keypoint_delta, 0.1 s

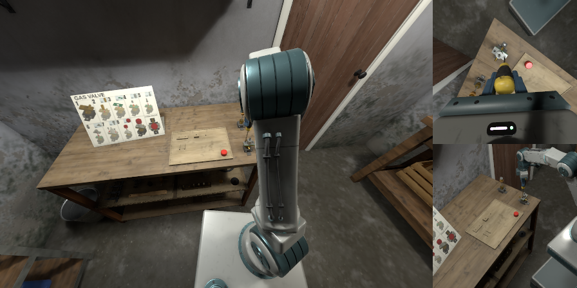R 160 468 537, 0 100 0, -70 0 -71, 33. Camera 691, 0 77 64, 100 0 0

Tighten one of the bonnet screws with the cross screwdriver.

R500499498473500505527500495
